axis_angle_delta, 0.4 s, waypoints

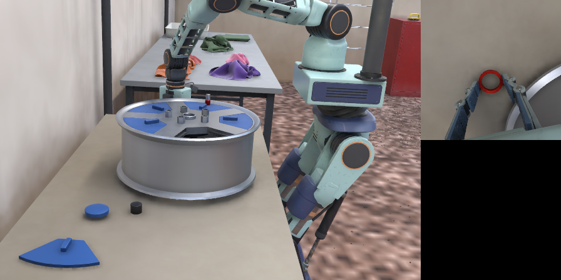R 496 -93 25, -1 -1 -100, -83 55 0, 56. Base. Camera 380 1481 567, -1 -94 -33, -100 -1 5

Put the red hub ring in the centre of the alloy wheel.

position: 0.0 0.0 0.7; gripper: 4.7
base: 0.0 0.0 0.0
